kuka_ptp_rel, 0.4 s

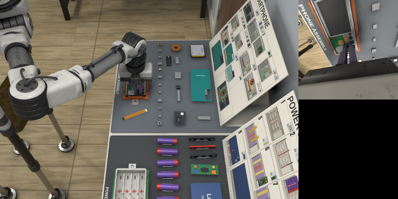R joints 72 96 -98 124 90 -80 -37, 630 -76 26, 0 0 -100, 100 -3 0, 7. Torso joints 602. Base. Camera 705 -830 936, -3 61 -79, 100 0 -4

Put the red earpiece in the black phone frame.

PTP_REL {A1 0.06, A2 0.00, A3 0.01, A4 0.06, A5 -0.07, A6 0.01, A7 -0.51}
GRIP(22.2)
